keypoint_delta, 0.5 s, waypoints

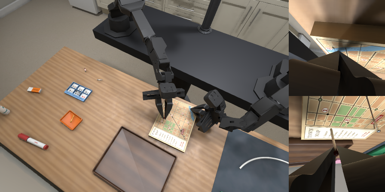R 72 535 215, 8 69 -72, 100 0 10, 4. L 201 580 267, -54 63 56, -71 1 -70, 0. Camera 610, -1 87 50, 100 1 0

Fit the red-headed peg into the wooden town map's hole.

R507491543513502500504501501 L500500500500500500500500500
